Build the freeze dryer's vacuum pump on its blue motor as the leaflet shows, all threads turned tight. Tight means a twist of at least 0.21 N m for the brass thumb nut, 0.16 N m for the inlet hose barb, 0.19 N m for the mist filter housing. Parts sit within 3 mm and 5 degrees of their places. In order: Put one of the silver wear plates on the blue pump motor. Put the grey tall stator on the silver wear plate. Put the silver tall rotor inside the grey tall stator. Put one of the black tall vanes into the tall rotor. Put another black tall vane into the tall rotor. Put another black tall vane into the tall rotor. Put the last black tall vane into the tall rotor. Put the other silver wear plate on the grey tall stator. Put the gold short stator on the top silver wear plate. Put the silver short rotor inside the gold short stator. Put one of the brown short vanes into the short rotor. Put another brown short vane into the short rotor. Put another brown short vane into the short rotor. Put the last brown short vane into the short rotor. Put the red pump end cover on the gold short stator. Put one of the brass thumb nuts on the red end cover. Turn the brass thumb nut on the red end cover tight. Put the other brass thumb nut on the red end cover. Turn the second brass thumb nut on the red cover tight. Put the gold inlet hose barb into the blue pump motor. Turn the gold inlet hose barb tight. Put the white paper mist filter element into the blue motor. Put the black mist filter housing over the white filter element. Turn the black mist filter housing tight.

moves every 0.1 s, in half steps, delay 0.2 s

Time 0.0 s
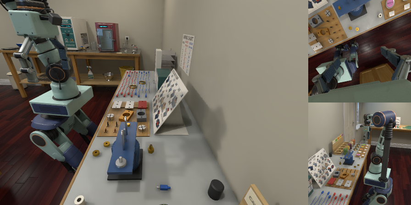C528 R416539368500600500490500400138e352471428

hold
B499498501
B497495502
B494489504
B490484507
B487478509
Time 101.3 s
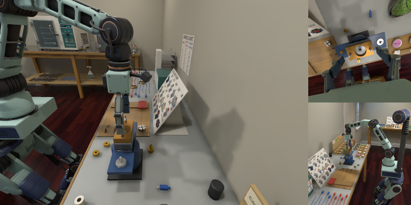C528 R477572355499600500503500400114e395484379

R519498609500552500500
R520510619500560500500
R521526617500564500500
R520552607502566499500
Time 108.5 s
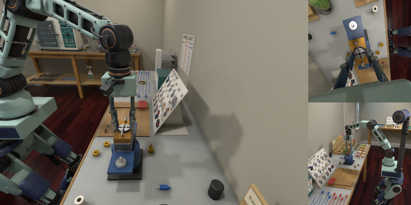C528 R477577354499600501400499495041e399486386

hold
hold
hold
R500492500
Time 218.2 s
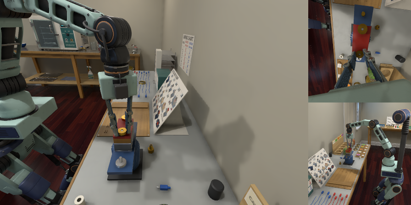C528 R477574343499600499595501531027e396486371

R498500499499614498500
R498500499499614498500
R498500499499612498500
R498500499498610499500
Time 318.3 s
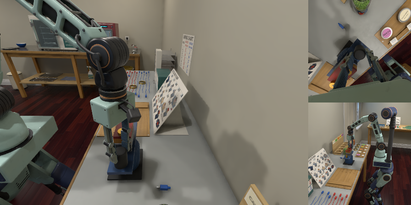C528 R477584328499600500449500414041e403472348

hold
R500500500500530500500
R500500500500560500500
R500500500500568500500
R500500500500566500500
R500500500500564500500
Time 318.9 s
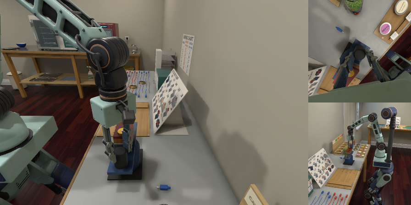C528 R477584328499600500431500428041e404472349

R500500500500558500500
R500500500500554500500
R500500500498554501500
R500500500500554500500
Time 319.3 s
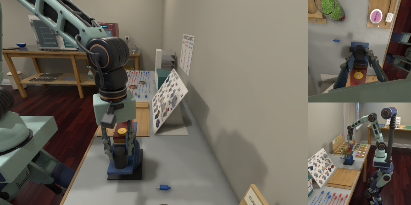C528 R477584328499600501405499468041e404472350

R500500500500550500500
R500500500500532500500
R500500500500512500500
hold
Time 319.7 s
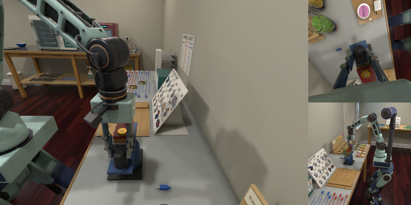C528 R477584328499600500400499508041e404472351

hold
R498500501500522500500
R498500501500544500500
R500500500500550500500
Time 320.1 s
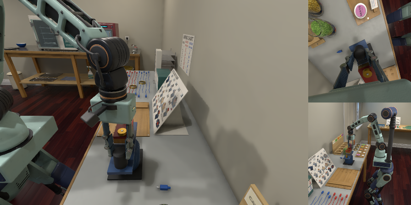C528 R477584328499600500401499513041e404472352

R498500501500548500500
R498500501498532501500e502502514
hold
hold
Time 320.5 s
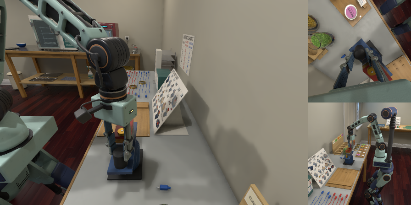C528 R477584328499600500410499544041e404473353

R498500501500502500500
R498500501500502500510
R498500501500502500508
hold
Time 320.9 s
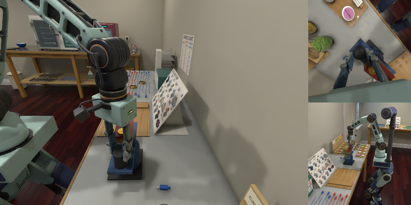C528 R477584328499600500413499549041e405473354

hold
hold
R500490500
R500476500
R500456500
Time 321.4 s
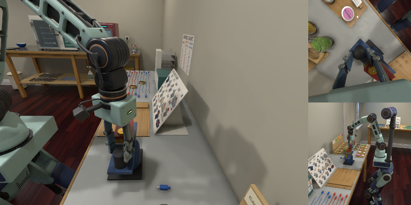C528 R477584328499600500413499549049e405473354

R502436499
R500414500
R500402500
R500400500
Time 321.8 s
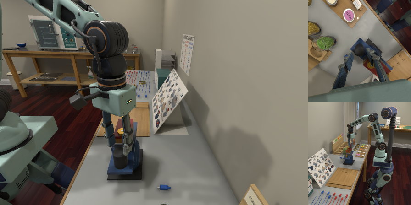C528 R477575328499600500413499549049e400471352

R500408500501500502521
R498424501
R500440500
R500462500
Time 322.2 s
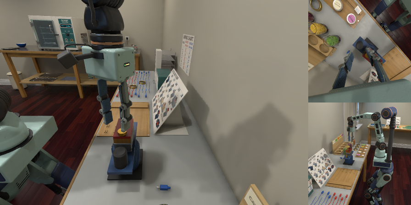C528 R477553328499600500413500550049e393469349

R501478502
R501490502
hold
hold
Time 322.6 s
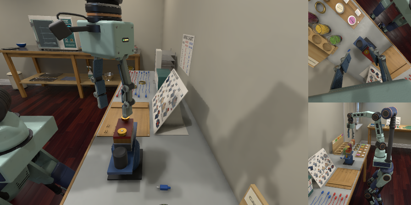C528 R477544328499600500413499550070e392469348

hold
hold
hold
hold
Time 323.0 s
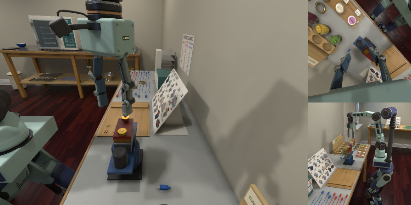C528 R477543329499600500413499550070e393469348

hold
hold
hold
hold
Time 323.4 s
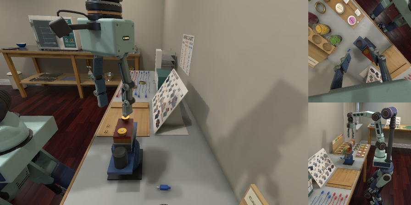C528 R477543329499600500413499550070e393469348

hold
